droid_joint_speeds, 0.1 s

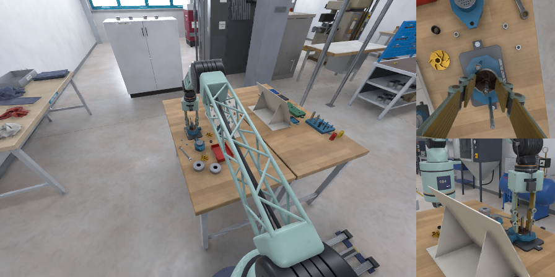R joints 3 71 51 0 58 18, 1081 -48 72, 0 0 -100, 36 93 0, 49. Torso joints 281. Camera 59 182 858, 70 -25 -66, -34 -94 0

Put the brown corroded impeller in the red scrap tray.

[0.00, -0.01, 0.01, 0.00, 0.00, 0.00, 0.77, 0.000]
